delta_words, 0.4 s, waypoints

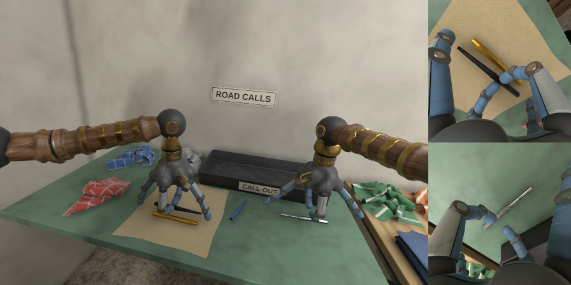R 344 449 570, 1 100 0, 18 0 98, 23, tips 0 -22 163, 144 0 160, 0 21 163, -146 0 158. L -107 452 561, 0 100 0, -26 0 -97, 8, tips 0 13 163, 117 0 177, 0 -14 162, -116 0 177. Base. Camera 485, 2 36 93, 100 -6 0

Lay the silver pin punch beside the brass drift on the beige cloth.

R down 3 open 1t500500499i503500497m500500500r500500500 L left 1 away 1 close 8t500497498i500500500m500504497r499500499 B500500500
